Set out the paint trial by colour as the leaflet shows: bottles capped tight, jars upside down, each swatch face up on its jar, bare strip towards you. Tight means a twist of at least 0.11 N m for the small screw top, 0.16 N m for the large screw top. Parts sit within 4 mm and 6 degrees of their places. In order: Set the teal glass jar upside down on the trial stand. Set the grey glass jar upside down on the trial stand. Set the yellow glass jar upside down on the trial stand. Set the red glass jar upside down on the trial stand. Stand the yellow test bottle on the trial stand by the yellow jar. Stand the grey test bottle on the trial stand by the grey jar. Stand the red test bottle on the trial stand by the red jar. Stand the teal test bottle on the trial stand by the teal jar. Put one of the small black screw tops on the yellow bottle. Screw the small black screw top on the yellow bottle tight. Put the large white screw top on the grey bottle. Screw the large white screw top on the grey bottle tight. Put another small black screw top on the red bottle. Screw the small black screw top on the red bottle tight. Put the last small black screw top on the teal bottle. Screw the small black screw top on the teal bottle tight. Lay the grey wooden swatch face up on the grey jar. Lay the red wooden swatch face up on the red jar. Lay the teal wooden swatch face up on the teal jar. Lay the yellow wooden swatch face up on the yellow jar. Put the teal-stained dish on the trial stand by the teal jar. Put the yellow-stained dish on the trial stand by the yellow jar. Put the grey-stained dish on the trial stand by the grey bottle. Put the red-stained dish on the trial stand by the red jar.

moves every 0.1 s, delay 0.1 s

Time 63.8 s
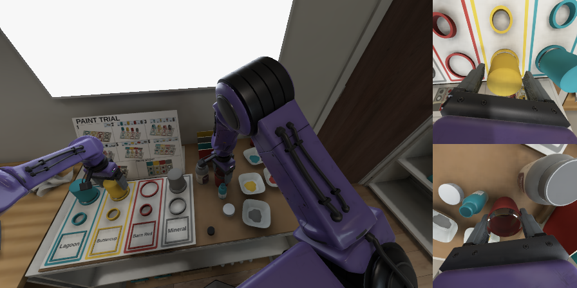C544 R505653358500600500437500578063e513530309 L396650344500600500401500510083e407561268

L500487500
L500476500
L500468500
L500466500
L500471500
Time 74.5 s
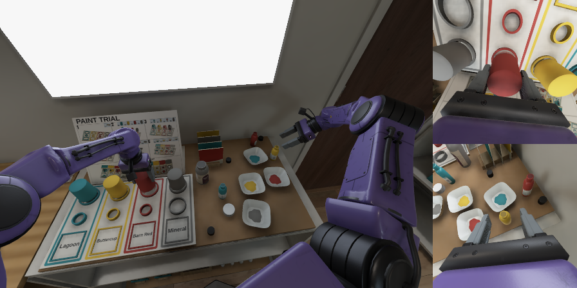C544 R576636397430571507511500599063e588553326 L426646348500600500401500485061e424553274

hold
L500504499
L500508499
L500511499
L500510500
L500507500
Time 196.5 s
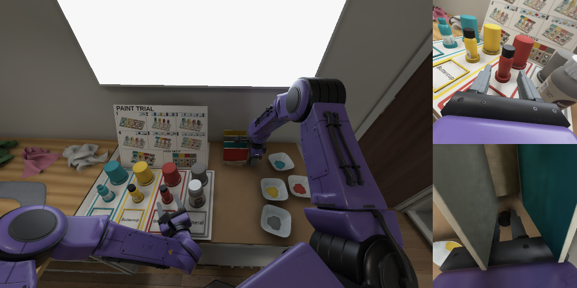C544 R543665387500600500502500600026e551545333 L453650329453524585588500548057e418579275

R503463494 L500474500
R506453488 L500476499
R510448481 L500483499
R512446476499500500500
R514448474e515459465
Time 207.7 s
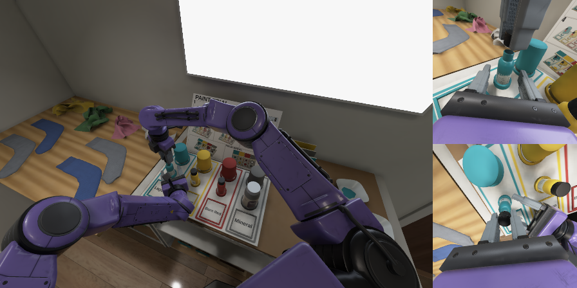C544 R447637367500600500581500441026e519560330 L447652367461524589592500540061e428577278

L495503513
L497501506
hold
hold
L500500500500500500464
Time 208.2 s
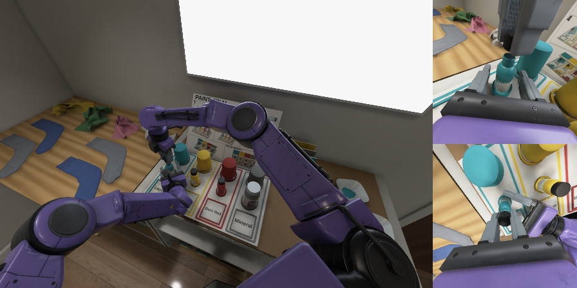C544 R447637367500600500581500441026e519560330 L446653371461524589592500540061e430578278

Le497503499
hold
hold
hold
L500500499500500500492
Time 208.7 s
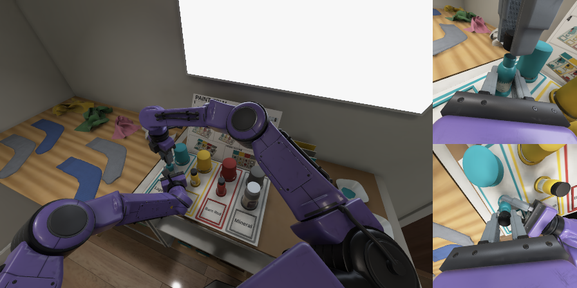C544 R447637367500600500581500441026e519560330 L446653371461524589592500540032e429579278

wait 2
R500504499
R500509499 L500500500
R500512499
R500512500
R500508500
hold
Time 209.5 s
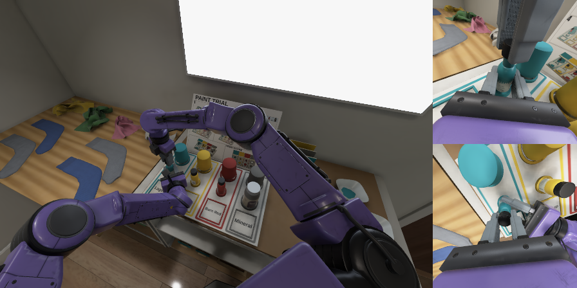C544 R447641367500600500581500441026e518562330 L446653371461524589592500540032e429579278

hold
hold
R500503500
R500506500500504500500
R500506500500523500500
R500504500500546500500e495499498
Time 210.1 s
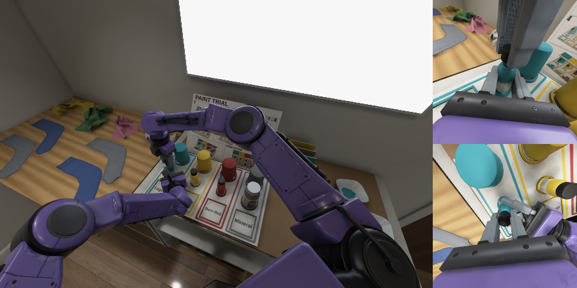C544 R447642367500600500579500439026e518562330 L446653371461524589592500540032e429579278

R499501500500563500500
R500501500500570500500
R500501500500572500500
R500501500500572500500
R500501500500572500500
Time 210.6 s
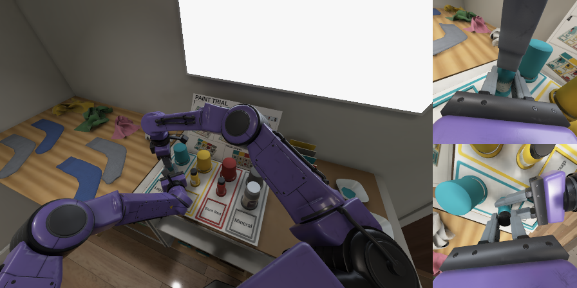C544 R447643367500600500502500400026e515558327 L446653371461524589592500540032e429579278

R499501500500572500500
R499501500500572500500e490495493
R499501500500572500500
R500501500500572500500
R500501500500572500500
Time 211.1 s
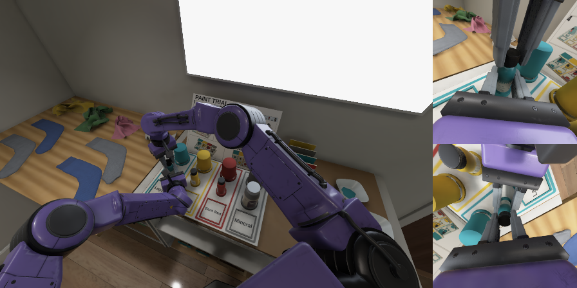C544 R447643367500600500415500447026e511555324 L446653371461525589592500540032e428579278

R500501500500572500500
R500501500500572500500
R500501500500572500500
R500501500500573500500e492497492
R500501500500573500500
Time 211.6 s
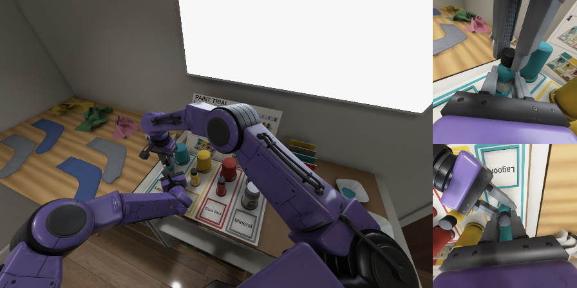C544 R447643367500600500412500547026e507553319 L446653371461524589592500540032e429579278

R500501500500569500500
R500501500500549500500
R499501500500526500500
hold
hold
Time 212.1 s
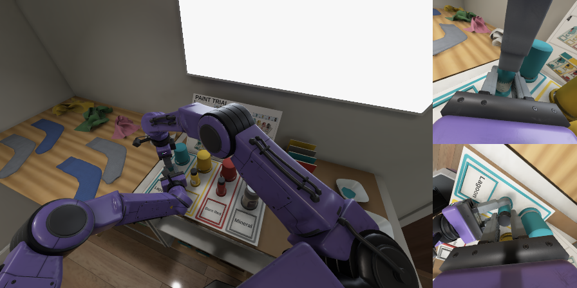C544 R447643367500600500467500594026e504553317 L446653371461524589592500540032e429579278

hold
R500501500500500500513
hold
R500500500
hold
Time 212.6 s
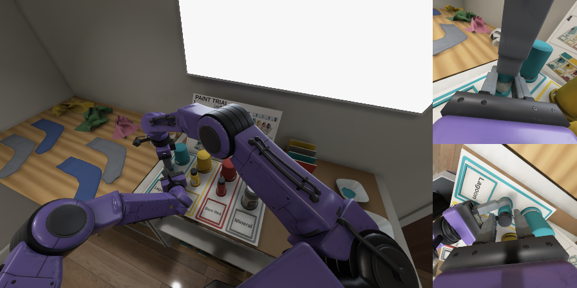C544 R447643367500600500467500595039e504553317 L446653371461524589592500540032e429579278

R500499500500496500500
R500500500500477500500
R500500500500455500500
R500500500500437500500
R501500500500430500500
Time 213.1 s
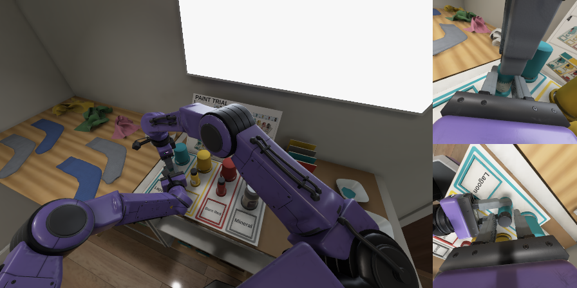C544 R447643367500600500433500574039e506553319 L446653371461524589592500540032e429579278

R500500500500428500500
R500500500500428500500e513505512
R500500500500428500500
R500500500500428500500
R500500500500428500500
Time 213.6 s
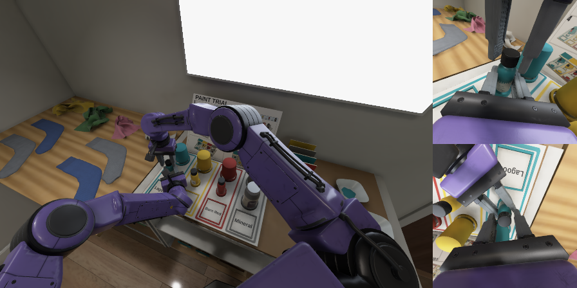C544 R447643367500600500402500480039e510555323 L446653371461524589592500540032e429579278

R500499500500428500500
R500500500500428500500
R500500500500428500500
R500500500500428500500e510510509
R500500500500428500500
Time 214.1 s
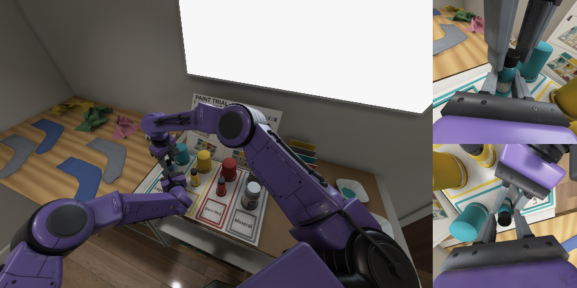C544 R447643367500600500468500405039e514558326 L446653371461524589592500540032e429579278

R500500500500428500500
R500500500500428500500
R500500500500428500500
R500499500500428500500e508510506
R500500500500428500500
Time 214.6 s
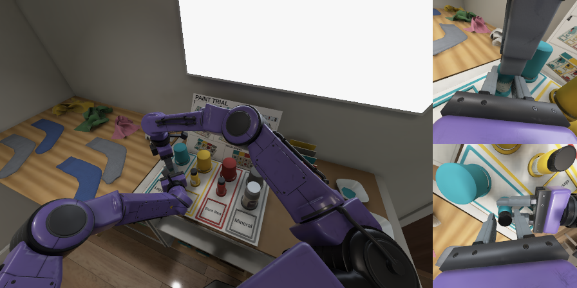C544 R447643367500600500565500424039e517562329 L446653371461524589592500540032e429579278

R500500500500428500500
R501500500500428500500e507513506
R500500500501428500500
R500500500500428500500
R500500500500428500500
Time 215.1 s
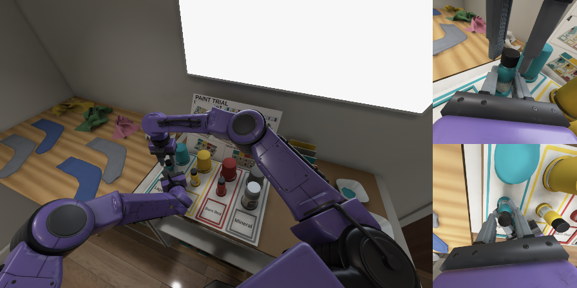C544 R447643367500600500598500518039e520567332 L446653371461524589592500540032e429579278

R500500500500428500500
R500500500500432501500e507512504
R500500500500451501500
R500500500500473500500
hold
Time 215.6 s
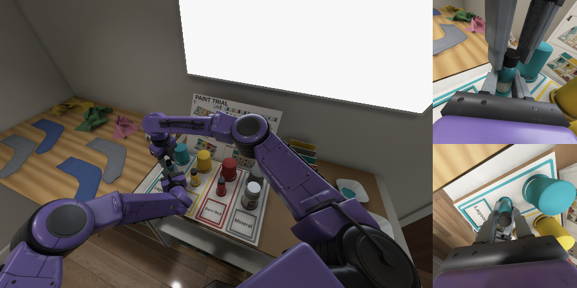C544 R447643367500600500553500585039e522571333 L446653371461524589592500540032e429579278

hold
hold
R500500500500500500480
hold
hold
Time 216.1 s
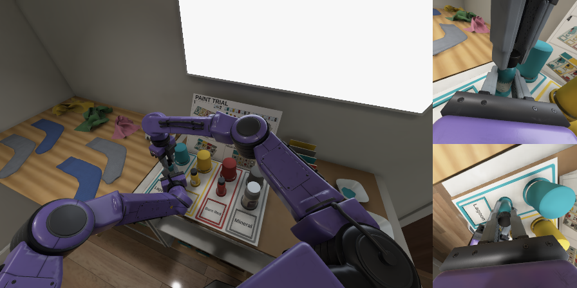C544 R447643367500600500551500586026e521571333 L446653371461524589592500540032e429579278

hold
R500500500500504500500
R500500500500524500490
R500500500500546500500
R500500499500563500500
R500500499500570500500e496491498
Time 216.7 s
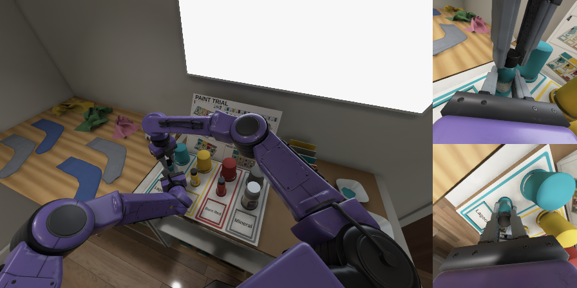C544 R447643367500600500581500559026e521569332 L446653371461524589592500540032e429579278

R500500499500572500500
R500500499500572500500
R500500500500572500500
R500500500500572500500
R499500500500572500500e493491495
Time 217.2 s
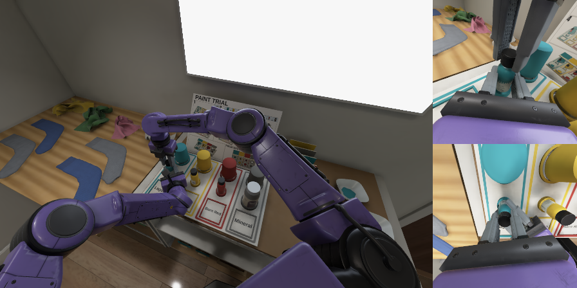C544 R447643367500600500592500461026e519564330 L446653371461524589592500540032e429579278

R499500500500572500500
R500500500500572500500
R500500500500572500500
R500500500500572500500
R499500500500572500500e493492493
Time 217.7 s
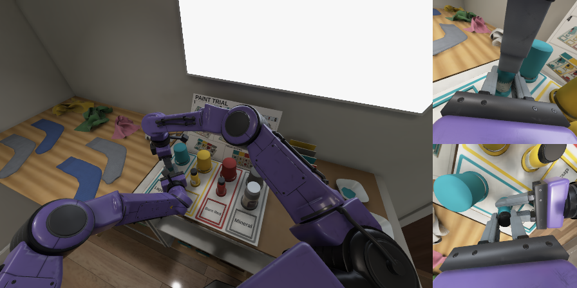C544 R447643367500600500513500401026e515560328 L446653371461524589592500540032e429579278

R499500500500572500500
R499500500500573500500
R500500500500573500500
R500500500500572500500
R500500500500572500500
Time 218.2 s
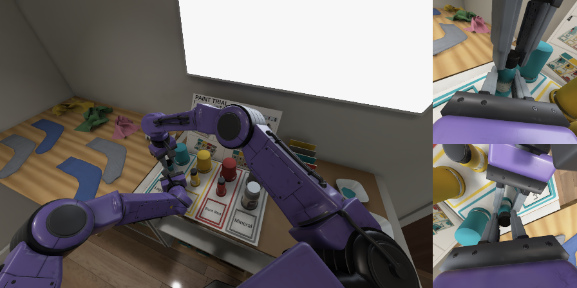C544 R447644367500600500421500439026e512556325 L446653371461525589592500540032e429579278

R500500500500572500500e492495493
R500500500500572500500
R500500500500572500500
R500500500500572500500
R500500500500572500500
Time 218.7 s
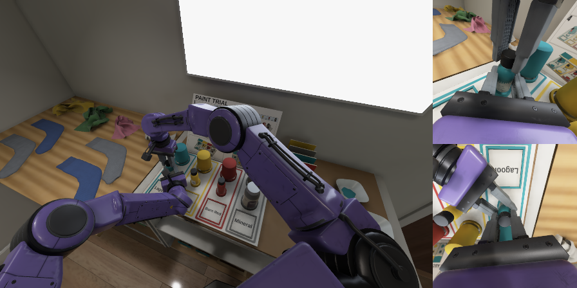C544 R447644367500600500407500538026e508554321 L446653371461524589592500540032e429579278

R500500500500572500500
R500500500500568500500
R500500500500549500500
R500500500500527500500
hold
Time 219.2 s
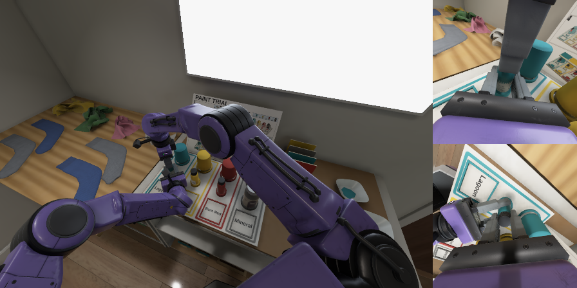C544 R447644367500600500465500594026e504553317 L446653371461524589592500540032e429579278

hold
hold
hold
R500500500500523500500
R500500500500543500500
R500500500500542500500
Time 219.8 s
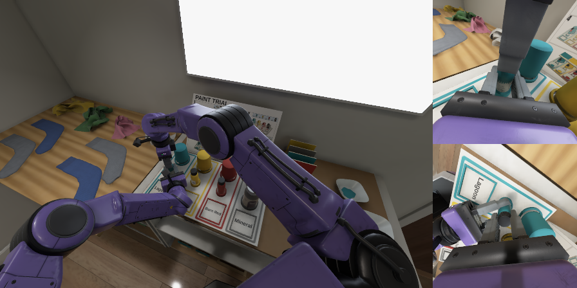C544 R447644367500600500478500598026e503553316 L446653371462524589592500540032e429579278

R500500500500526500500
L500500500500499500500
hold
hold
hold
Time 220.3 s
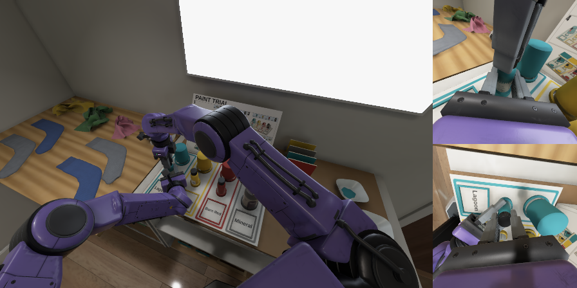C544 R447644367500600500508500600026e502553315 L446653371462524589592500539032e429579278

R500500499500501500513
hold
hold
R500499500500500500500
R500500500500487500500
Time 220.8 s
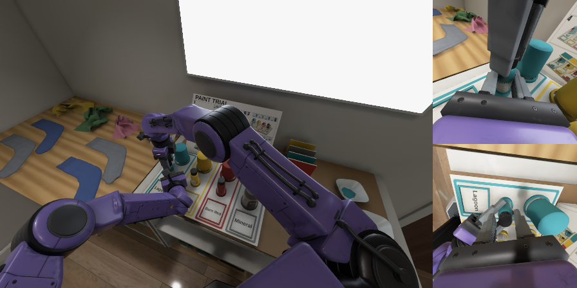C544 R447644367500600500509500600039e502553315 L446653371461524589592500540032e429579278

R500500500500465500500e507501508
R500500500500445500500
R501500501500433500500
R500500501500429500500
R500500500500428500500
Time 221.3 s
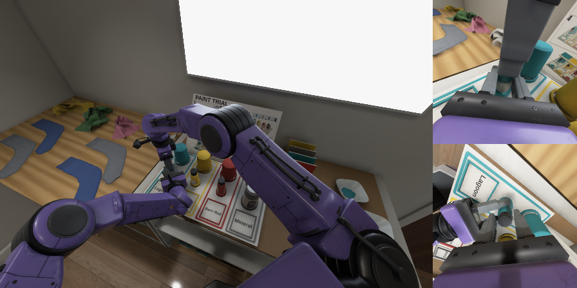C544 R447644367500600500441500581039e506554319 L446653371461524589592500540032e429579278

R500499500500428500500
R500500500500428500500
R500500500500440500500e510505509
R500500500500462500500
hold
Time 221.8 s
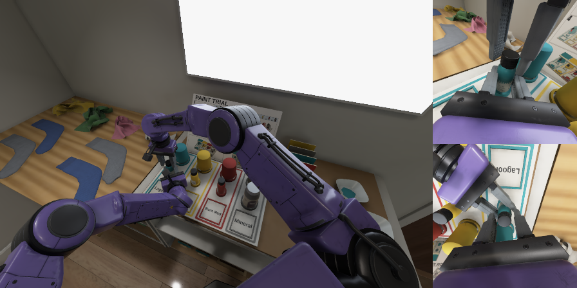C544 R447644367500600500400500503039e509555322 L446653371461524589592500540032e429579278

hold
R500500499500500500480
hold
R500500500
hold
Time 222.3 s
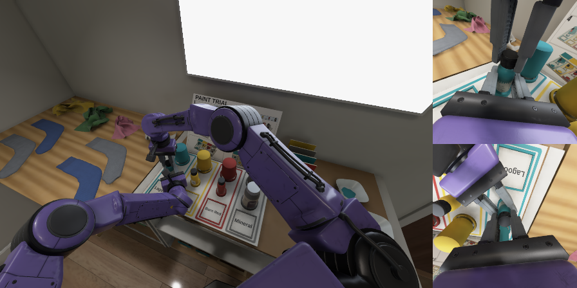C544 R447644367500600500400500499026e510555322 L446653371461524589592500540032e429579278

R500500500500512500500
R500500500500535500500
R500500500500556500490
R500500500500569500500
R500500500500572500500
R500500500500573500500
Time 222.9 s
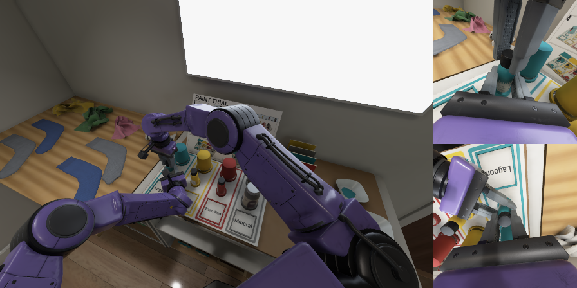C544 R447644367500600500417500555027e506554319 L446653371462524589592500539032e429579278

R500500500500561500500 L499500499
R500500500500539500500
hold
hold
hold
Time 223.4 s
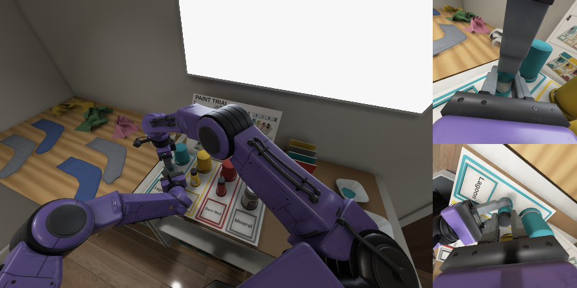C544 R447644367500600500467500594026e504553317 L446653371462524589592500539032e429579278

hold
R500500500500501500513 L500500500500499500525
hold
hold
hold
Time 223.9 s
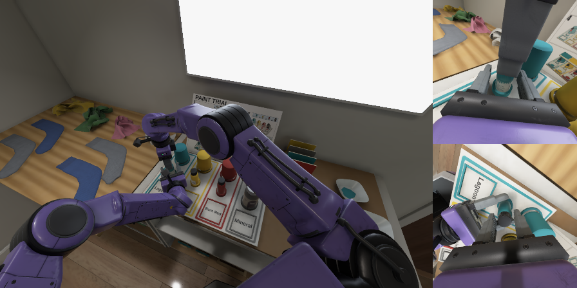C544 R447644367500600500467500595039e504553317 L446653371461524589592500540057e429579278

R500495500500496500500 L502498494
R500487500500490500500e506494503 L507495483
R502480499500483500500 L513491470
R506476497500479500500 L520487459500502500500
R517479493500478500500 L526483452499505500504
R532486487500479500500 L532480448498509500500e484475495
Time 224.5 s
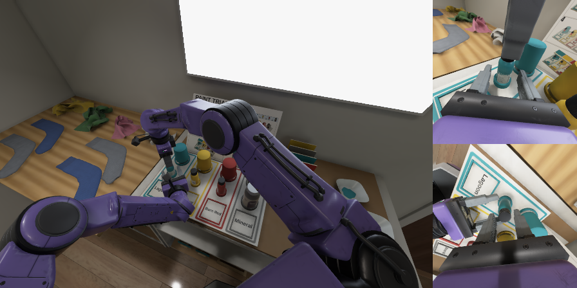C544 R448638367500600500450500587039e508547317 L451650361462525589592500539058e426573277

R547493481500481500500 L536478446497512500500e484474494
R557497477500481500500 L539477446496514500500e487476494
R562498474500480499500 L545480449496516500500e495478496
R564499474500480499500 L553486455495517499500e504483499
R565499474499480499500 L560496468495518499500e515493503
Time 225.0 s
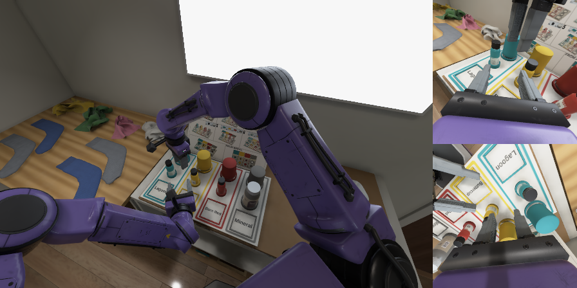C544 R469635359500600501427499569039e523529315 L467642339480529593598501521061e422564276

R565499474499480500500 L566507483495518499500
R564499475499480500500 L568516497496517500500e532510509
R562500475499481499500 L567522507496516500500e530524509
R554500478499483499500 L558522510497513500500e522530507
R543500482500487499500e533488493 L545518509497510499500e512530504
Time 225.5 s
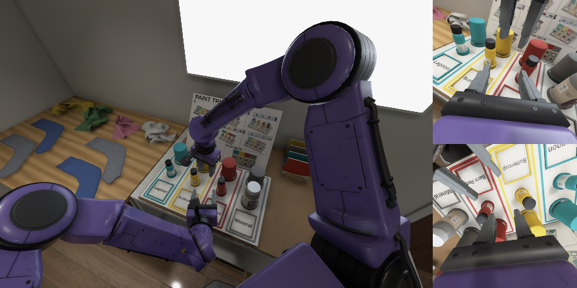C544 R495634349499600500411499545039e542518312 L493646335502536593600501497061e433569279

R528500489500492499500 L529512506498507499500e505524501
R515501494500496499500 L515507503
L505502502
hold
hold
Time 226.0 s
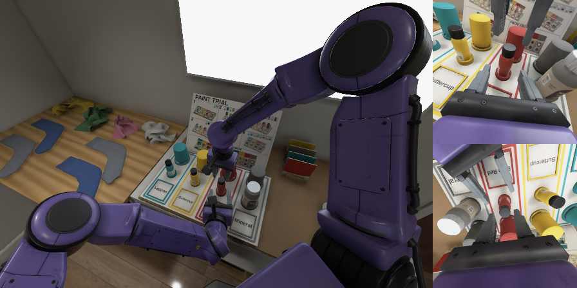C544 R504634345500600500407500536039e548516311 L504649337510538592599500489061e434575279

hold
R500506500e494499507 L501503507
R500512500 L502506514e503506500
R500518500 L503509522e501515499
R500520500 L502511525e501517499
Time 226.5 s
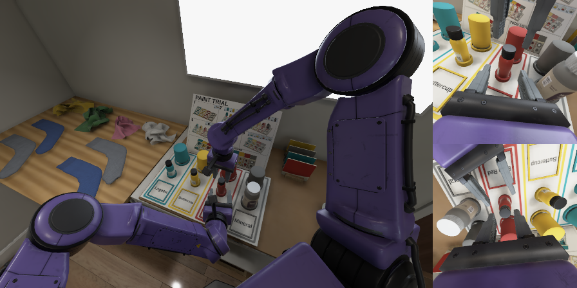C544 R504638345500600500407500536039e546518313 L504652340510537592599500489061e435578279

R500518500 L502510524
R500515500 L502508520
R500510500 L502505512
L501502506
hold
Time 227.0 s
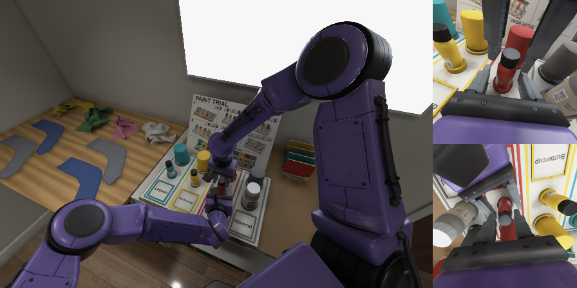C544 R504645345500600500407500536039e543521316 L505656348510537592599500489061e437582279

hold
hold
R500500500500500500480 L500499500500500500464
hold
hold
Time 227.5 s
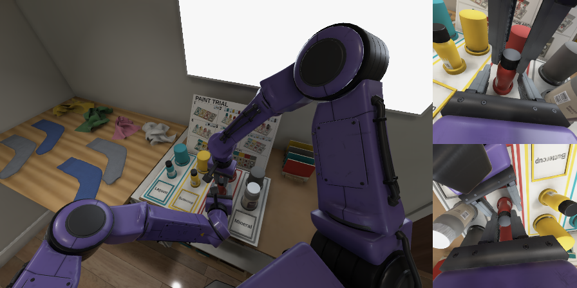C544 R504645345500600500407500536026e543521316 L505656349510538592599500489033e437581279

L500500500
hold
R500500500500500500490
L500500500500500500490
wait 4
R500500500500523500500
R500500500500546500500
R500500500500565500500
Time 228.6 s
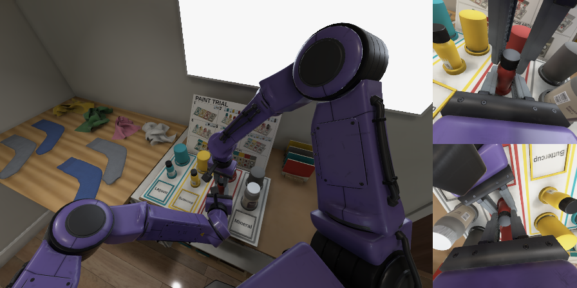C544 R504645345500600500416500554026e540521314 L505656349510538592599500489032e437581279

R500500499500567500500
R500500500500550500500e481497489
hold
hold
hold
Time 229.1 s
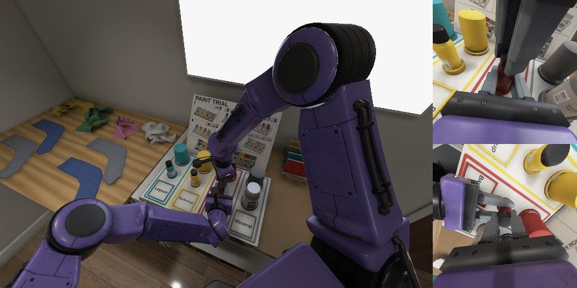C544 R504645345500600500463500593026e533519310 L505656349511538592599500488032e437581279

hold
R500500500500501500513 L499500500500499500525
hold
hold
hold
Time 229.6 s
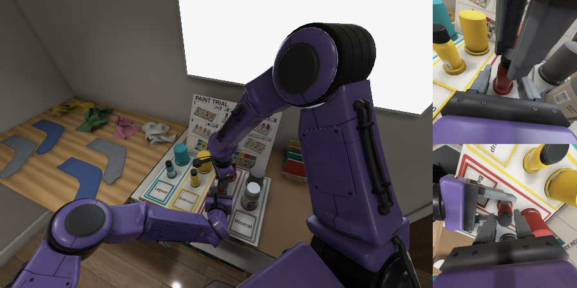C544 R504645345499600500464500593039e533519310 L505656349510538592599500489057e437581279

R500498500500499500500 L500499499
R500491500500493499500 L499497493
R501483500500487500500 L498494485
R507477502500484500500 L497491477
R516475505500485500483 L497488472
R533480513500495500500 L497489474
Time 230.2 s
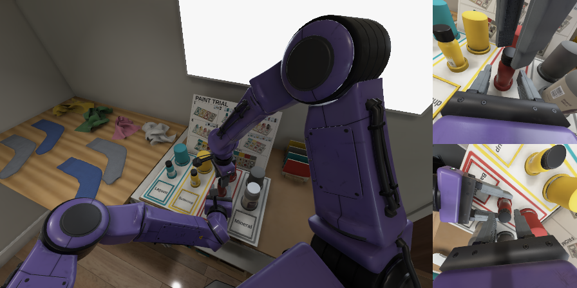C544 R505639346500600500452500588037e539516308 L504654344510538592599500489057e435579279

R548486520500507500500e534494499 L498491480e490499499
R559492526500516500500e535497502
R564494528500519500500e534499502 L500499495
R565494528500520499500e532501502 L500500499
R565494527500520499500
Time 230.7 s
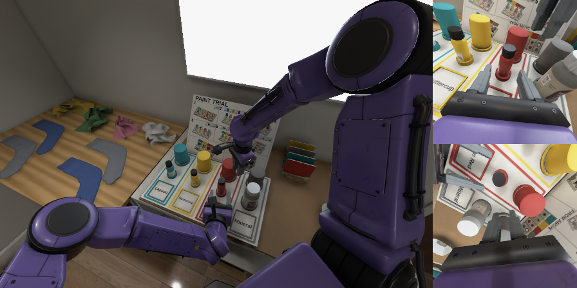C544 R526634355499600500463500593022e553514308 L504651337510538592599500489057e432579279

R564494527500520499500
R565495528500520499500
R565497528500520499500
R565498528500520499500e525511507
R565500527500519499500
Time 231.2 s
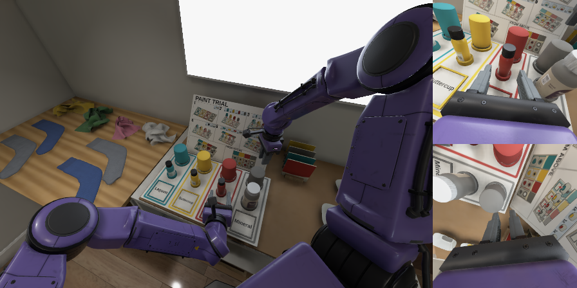C544 R553632367500600499491501600022e564517310 L504651337510538592599500489057e432579279

R565500527501519500500
R565501527501520500500
R565501528501520499500
R563502527500519499500e522522514
R560502526500518499500
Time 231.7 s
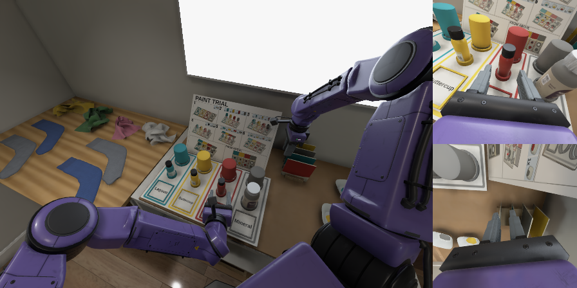C544 R580632379499600500519500598022e574525315 L503651337510538592599500489057e432579279

R550501521500515499500
R537501515500511499500
R521500508501506499500
R508499504501503500500
R502499501
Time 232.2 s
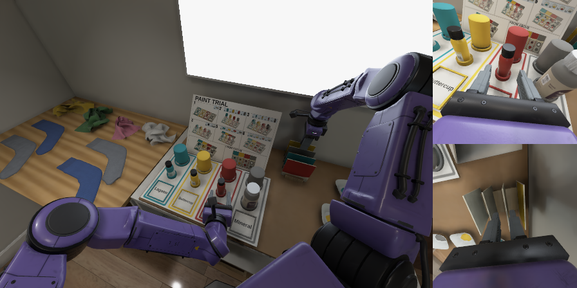C544 R597633386500600500536500593022e579531319 L503651337510538592599500489057e432579279

hold
R500500500
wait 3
R499499500
hold
R499500500
